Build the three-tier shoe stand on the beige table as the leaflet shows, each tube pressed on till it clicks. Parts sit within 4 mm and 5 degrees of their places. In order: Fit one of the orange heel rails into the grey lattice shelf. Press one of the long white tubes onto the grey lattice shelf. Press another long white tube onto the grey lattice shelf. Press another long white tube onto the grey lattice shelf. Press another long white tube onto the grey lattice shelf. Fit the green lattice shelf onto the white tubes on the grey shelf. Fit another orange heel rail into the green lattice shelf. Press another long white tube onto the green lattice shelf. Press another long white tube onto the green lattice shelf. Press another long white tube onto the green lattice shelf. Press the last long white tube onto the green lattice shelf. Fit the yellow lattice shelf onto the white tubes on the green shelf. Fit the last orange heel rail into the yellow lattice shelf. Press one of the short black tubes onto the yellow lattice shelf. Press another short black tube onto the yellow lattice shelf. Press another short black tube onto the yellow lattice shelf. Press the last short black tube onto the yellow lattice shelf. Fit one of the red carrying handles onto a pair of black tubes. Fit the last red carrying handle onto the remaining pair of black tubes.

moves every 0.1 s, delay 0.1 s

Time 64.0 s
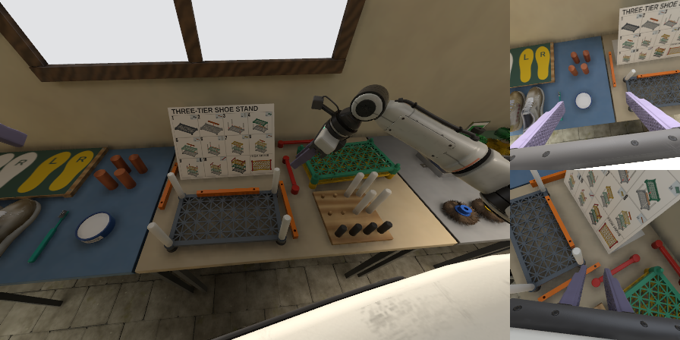C547 R535603356463589527559500581036e615560290 L384544304496591542600500509128e375501204 E485547

R510508528500519499500
R510508527500519499500
R510508527500519499500
R511508527499519499500
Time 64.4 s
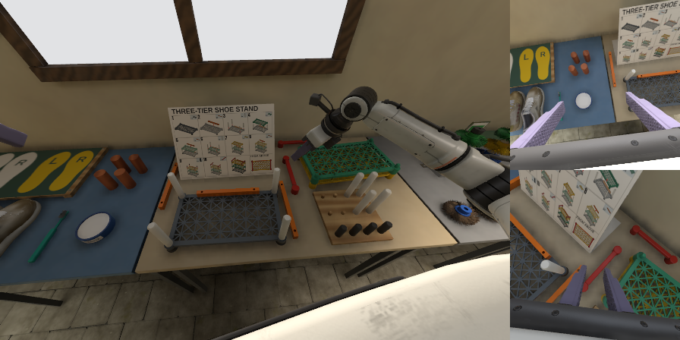C547 R539606367472590535578500563036e611562292 L384544304496591542600500509128e375501204 E485547

R511508528499519499500
R511508527500518500500
R510508526500518500500
R510507527500519499500
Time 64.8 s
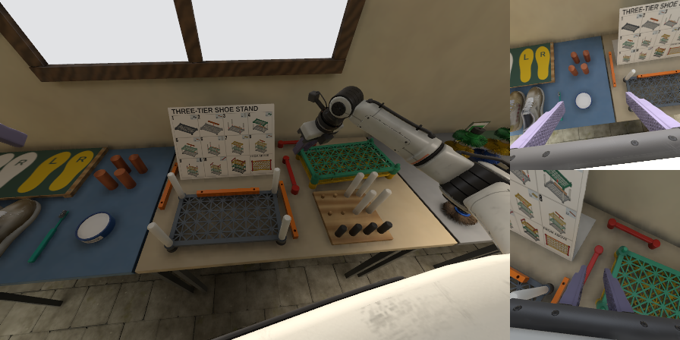C547 R544611381485590540594501535036e603565298 L384544304496591542600500509128e375501204 E485547

R510508527500519499500
R511508526500519500500
R511508526500518500500
R510508525500518499500
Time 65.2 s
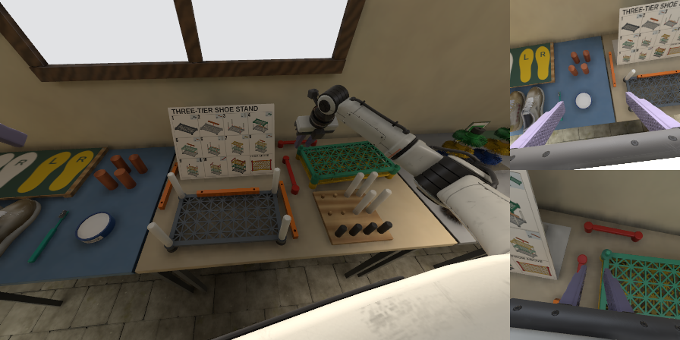C547 R549614393497591542600500507036e593565304 L384544304496591542600500509128e375501204 E485547

R510509525500518499500
R510510524500518500500
R509511522500516500500
R507512518500513500500
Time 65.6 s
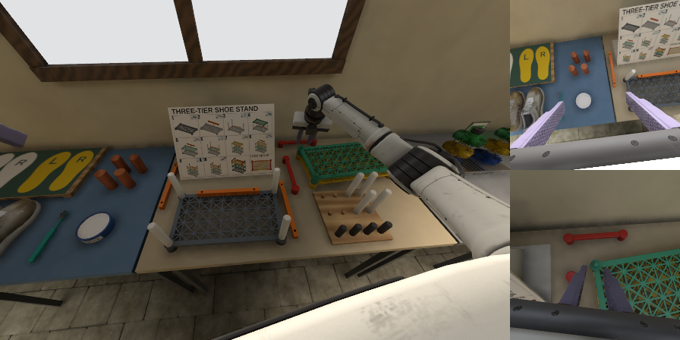C547 R553619403509591540598500480036e581564310 L384544304496591542600500509128e375501204 E485547

R505512514500510500500
R503507507
R501502502501501500500
hold
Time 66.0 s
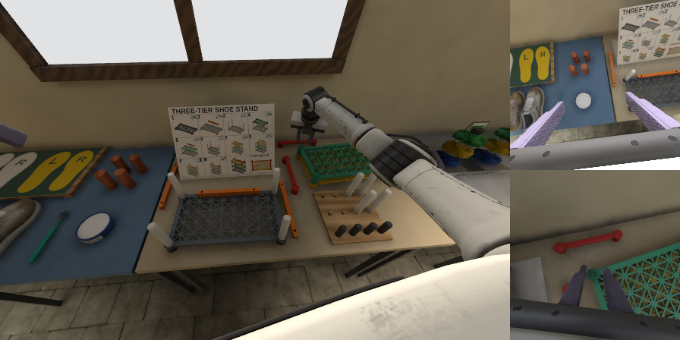C547 R554622407512591539596500471036e575563312 L384544304496591542600500509128e375501204 E485547

hold
R499508500
R498515500
R498517500
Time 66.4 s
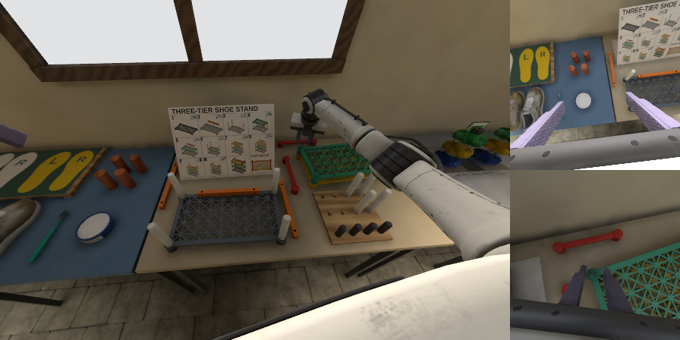C547 R554625407512591539596500471036e574564311 L384544304496591542600500509128e375501204 E485547

R499514500500501500500
R500509500
hold
hold
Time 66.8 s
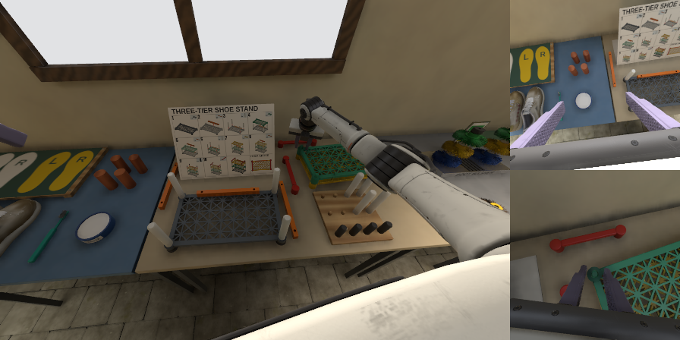C547 R554629407512591539595500470036e573565311 L384544304496591542600500509128e375501204 E485547

hold
R500500500500500500464
hold
hold
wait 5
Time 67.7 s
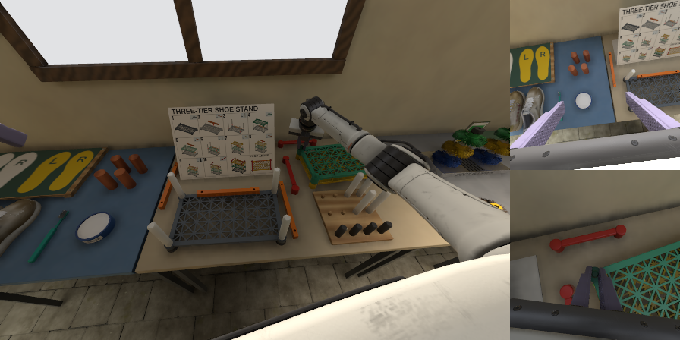C547 R554629407512591539595500470014e573565311 L384544304496591542600500509128e375501204 E485547

R500493500
R500481500499500498500
R500467500499500497500
R499457499499499497500e503481506
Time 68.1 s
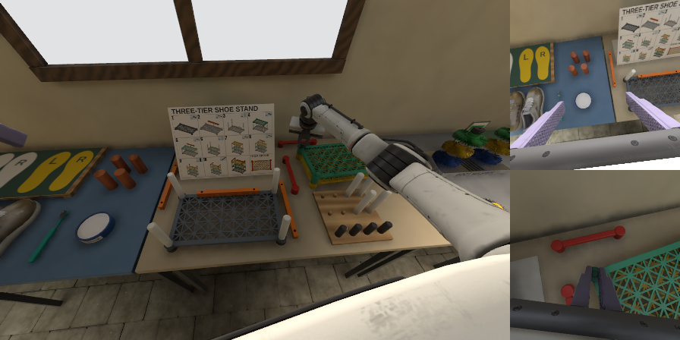C547 R554624407513591538595499470014e574563312 L384544304496591542600500509128e375501204 E485547

R499451498499499497500e505478505
R500449497
R497449496500498499500
R496448495500497499500
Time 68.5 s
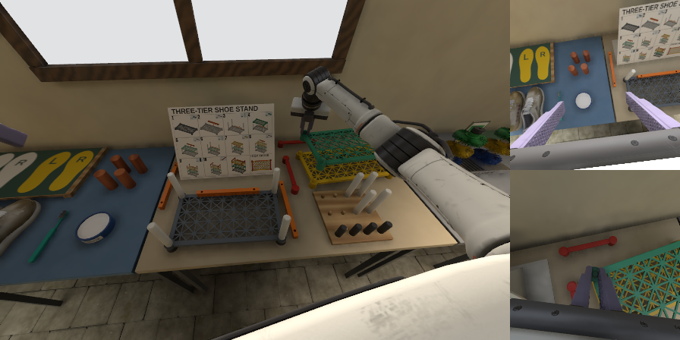C547 R553603406514591538596497471014e576554314 L384544304496591542600500509128e375501204 E485547

R495448492499497499500
R492449490499496499500
R490450487500495499500
R487452483500493499500
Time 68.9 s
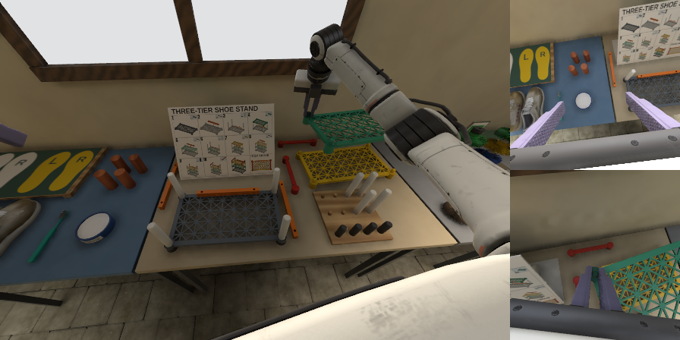C547 R551583403512591539597497475014e576547315 L384544304496591542600500509128e375501204 E485547

R484455478500491499500e503483501
R480460472500489499500e505486500
R478468467499486499500e510487498
R477476462499484499500e515486497
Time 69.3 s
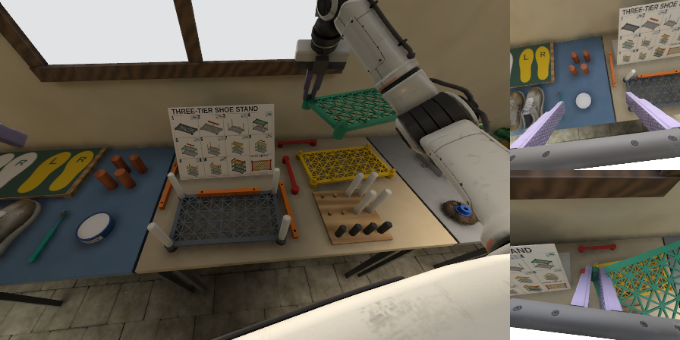C547 R544563393507591541599498488014e578541315 L384544304496591542600500509128e375501204 E485547

R476485459500483499500e522485493 Le500501499
R476494456499483499500e524485491
R478501454499482499500e524485490
R479505454499481498500e525485488
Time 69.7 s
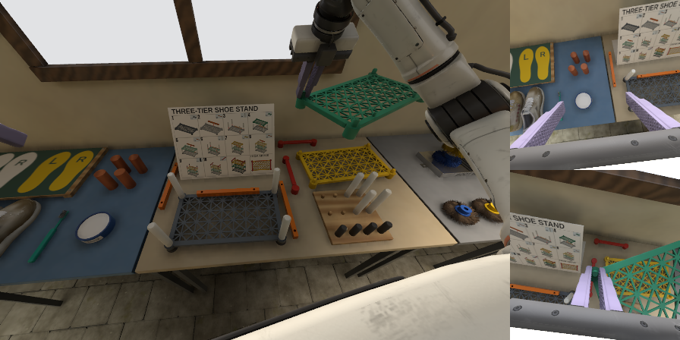C547 R532555373495591542599497517014e591534311 L384544304496591542600500509128e375501204 E485547

R482507455499481499500e521490489
R484508455499482499500e517499491
R486509456499482499500
R487508458499482499500
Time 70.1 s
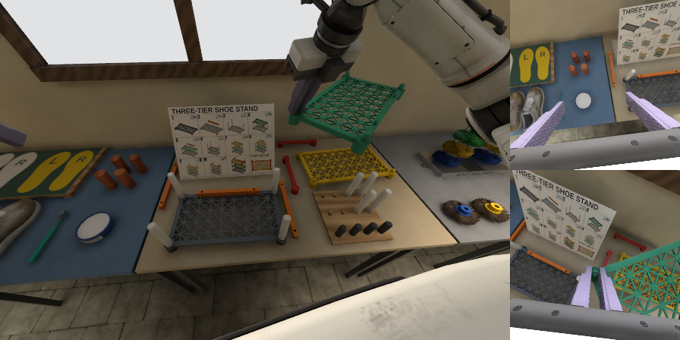C547 R525558353484591538590497544014e599532307 L384544304496591542600500509128e375501204 E485547

R489507459500482499500
R491507460500482499500
R494507461500482499500
R495507463500482499500
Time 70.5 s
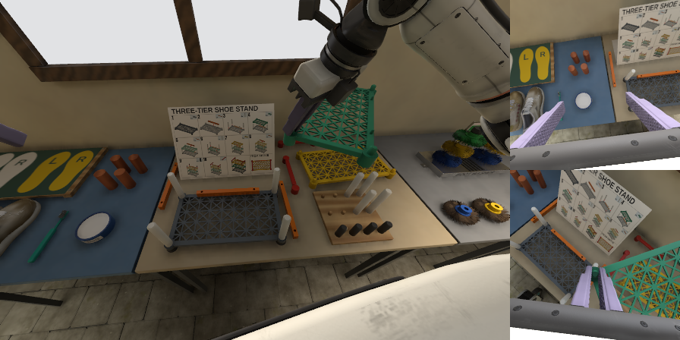C547 R520561335474591532574497567014e605535304 L384544304496591542600500509128e375501204 E485547

R497507465500482499500
R499507467500482499500
R500507469501482499500
R501506470501483499500e513501490
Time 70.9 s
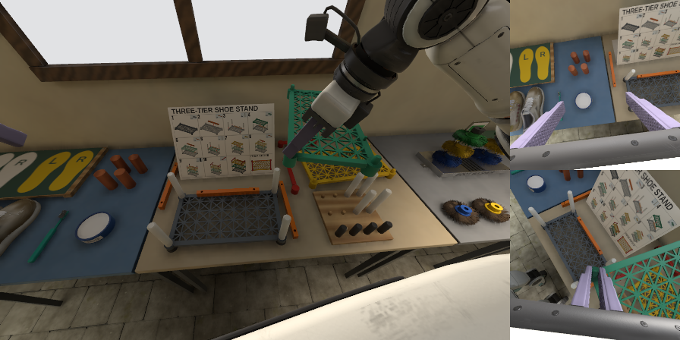C547 R519565319466591523552497586014e610537299 L384544304496591542600500509128e375501204 E485547

R503506472501483499500e512500489
R503506474501482499500e511503490
R503507477501482499500e509503491
R505507479501483499500
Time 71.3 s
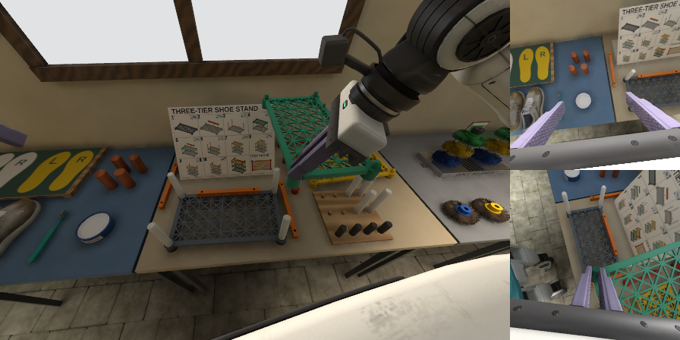C547 R520567308462591514529497596014e614538296 L384544304496591542600500509128e375501204 E485547

R505506481501483500500
R505506483501482500500
R506507486501482500500
R506506488502483500500
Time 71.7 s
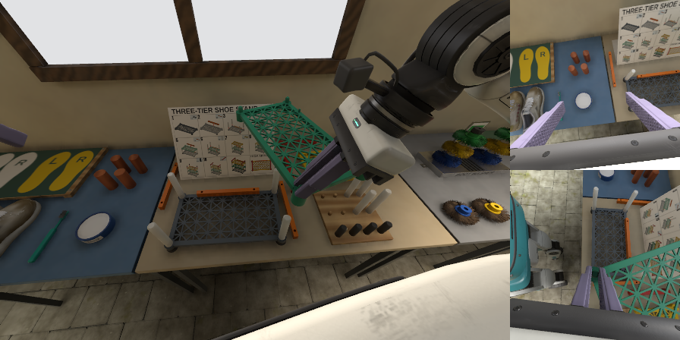C547 R522571299459591503502497600014e618540291 L384544304496591542600500509128e375501204 E485547

R505506490502483500500
R505506492502483499500
R505507494502483499500
R504507496502483500500
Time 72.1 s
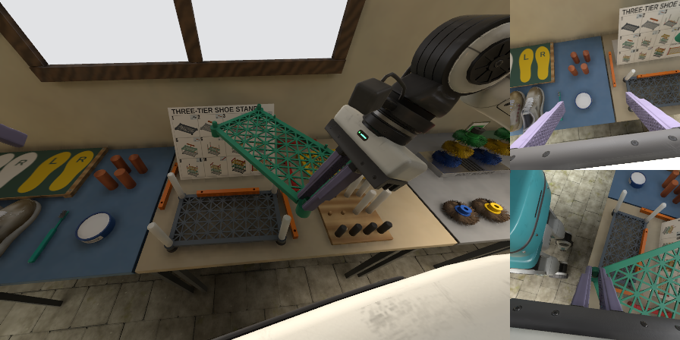C547 R525574294461591491471497596014e620542289 L384544304496591542600500509128e375501204 E485547

R503506498501482501500
R502506501501482501500
R501507503502483500500
R500507504502483500500
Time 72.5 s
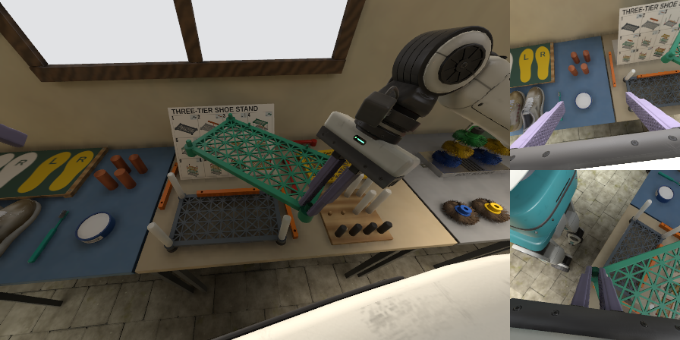C547 R526577294464591480445497584014e618545291 L384544304496591542600500509128e375501204 E485547

R498506506502483501500
R497507508501483501500
R496509509501483501500
R494511510502483501500e483507513
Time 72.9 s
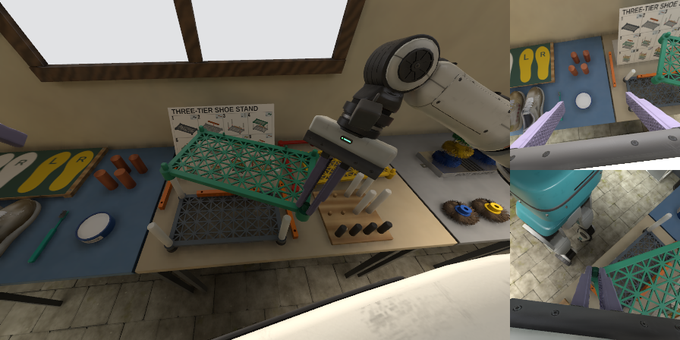C547 R526581296471591471425497566014e611549297 L384544304496591542600500509128e375501204 E485547

R492513511502484501500e482507513
R491517512502485501500e482508512
R492520510501487501500e484509509
R494522507501491501500e490510504
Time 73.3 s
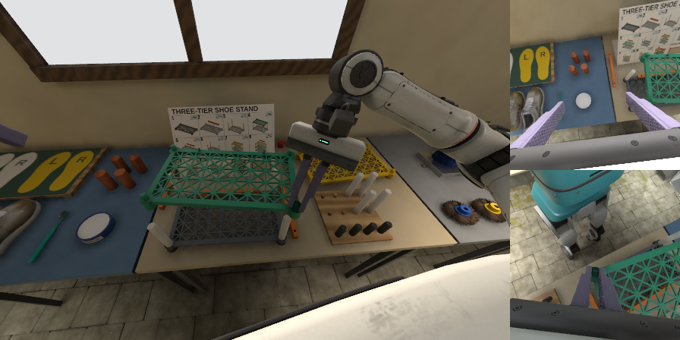C547 R523587300478591466412497547014e604551302 L384544304496591542600500510128e375501204 E485547

R497518504502496501500e496508500
R499509502e499503499
R499501501501500502500e501499499
R500499500e503499498
